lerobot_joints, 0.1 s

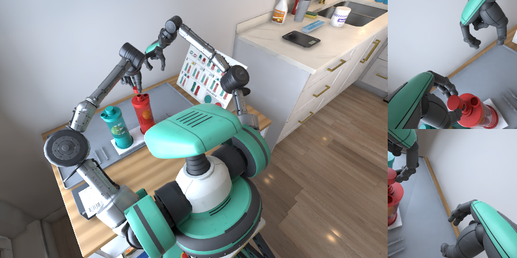R joints 137 34 -80 61 104 -86 -8, 662 -168 275, -1 -1 -100, 77 64 -1, 44, tips 15 17 124, 23 76 125, 6 76 125, -10 40 66, -21 39 59. L joints 153 16 -92 80 95 -90 64, 569 -21 280, 0 -1 -100, -100 0 0, 24, tips 15 -28 124, 24 -67 125, 6 -67 125, -11 -43 56, -22 -42 50. Torso joints 85. Base. Camera -116 193 786, 53 -39 -75, -61 -79 -2
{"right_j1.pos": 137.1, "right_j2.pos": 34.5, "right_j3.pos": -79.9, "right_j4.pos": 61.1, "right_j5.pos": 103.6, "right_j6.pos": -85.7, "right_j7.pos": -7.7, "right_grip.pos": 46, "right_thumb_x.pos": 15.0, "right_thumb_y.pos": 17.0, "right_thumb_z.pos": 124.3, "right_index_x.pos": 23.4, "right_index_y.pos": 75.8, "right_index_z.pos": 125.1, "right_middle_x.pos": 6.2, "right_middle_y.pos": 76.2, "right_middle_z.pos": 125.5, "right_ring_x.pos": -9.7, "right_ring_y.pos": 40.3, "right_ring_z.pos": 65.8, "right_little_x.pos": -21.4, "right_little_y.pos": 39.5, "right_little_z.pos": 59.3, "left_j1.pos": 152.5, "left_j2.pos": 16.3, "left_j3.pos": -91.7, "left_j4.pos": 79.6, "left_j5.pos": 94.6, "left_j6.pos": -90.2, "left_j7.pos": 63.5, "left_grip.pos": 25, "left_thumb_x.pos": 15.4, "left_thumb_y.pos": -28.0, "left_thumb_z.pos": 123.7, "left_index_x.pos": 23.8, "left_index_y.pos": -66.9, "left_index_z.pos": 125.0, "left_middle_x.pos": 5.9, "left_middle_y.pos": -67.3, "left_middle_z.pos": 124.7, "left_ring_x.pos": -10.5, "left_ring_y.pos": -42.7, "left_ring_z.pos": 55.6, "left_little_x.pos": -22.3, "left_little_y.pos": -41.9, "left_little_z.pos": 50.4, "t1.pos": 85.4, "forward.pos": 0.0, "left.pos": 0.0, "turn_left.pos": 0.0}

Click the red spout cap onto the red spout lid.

{"right_j1.pos": 137.1, "right_j2.pos": 34.5, "right_j3.pos": -79.9, "right_j4.pos": 61.1, "right_j5.pos": 103.6, "right_j6.pos": -85.7, "right_j7.pos": -7.7, "right_grip.pos": 46, "right_thumb_x.pos": 15.1, "right_thumb_y.pos": 16.3, "right_thumb_z.pos": 124.1, "right_index_x.pos": 23.4, "right_index_y.pos": 75.1, "right_index_z.pos": 125.1, "right_middle_x.pos": 6.2, "right_middle_y.pos": 77.0, "right_middle_z.pos": 125.3, "right_ring_x.pos": -9.8, "right_ring_y.pos": 40.2, "right_ring_z.pos": 65.9, "right_little_x.pos": -21.3, "right_little_y.pos": 39.5, "right_little_z.pos": 58.9, "left_j1.pos": 152.2, "left_j2.pos": 16.7, "left_j3.pos": -91.4, "left_j4.pos": 80.0, "left_j5.pos": 94.7, "left_j6.pos": -89.7, "left_j7.pos": 63.4, "left_grip.pos": 10, "left_thumb_x.pos": 16.6, "left_thumb_y.pos": -55.0, "left_thumb_z.pos": 113.7, "left_index_x.pos": 21.5, "left_index_y.pos": -52.9, "left_index_z.pos": 120.8, "left_middle_x.pos": 5.7, "left_middle_y.pos": -53.1, "left_middle_z.pos": 119.3, "left_ring_x.pos": -10.7, "left_ring_y.pos": -42.7, "left_ring_z.pos": 55.5, "left_little_x.pos": -21.9, "left_little_y.pos": -41.9, "left_little_z.pos": 50.3, "t1.pos": 85.4, "forward.pos": 0.0, "left.pos": 0.1, "turn_left.pos": 0.0}
